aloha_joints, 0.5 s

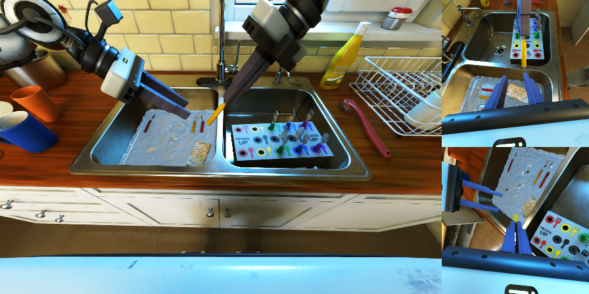R joints 119 35 -106 91 -40 66 -151, 463 -23 281, -7 58 -81, 30 -76 -57, 4. L joints 103 58 -93 107 -58 58 -31, 472 102 241, 15 -68 -72, -97 -23 2, 40. Torso joints 302. Base. Head 0 52. Camera 144 1 490, 62 0 -79, 0 -100 0
[1.804, 1.004, -1.621, 1.873, -1.016, 1.005, -0.547, 0.32, 2.076, 0.603, -1.848, 1.581, -0.702, 1.154, -2.642, 0.03, 0.302, 0.000, 0.000, 0.000, 0.001, 0.908]

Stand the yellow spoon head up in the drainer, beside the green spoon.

[1.858, 0.916, -1.797, 1.741, -1.232, 1.218, -0.335, 0.32, 2.311, 0.562, -2.001, 1.702, -0.787, 1.275, -2.331, 0.00, 0.302, 0.000, 0.000, 0.000, 0.001, 0.908]
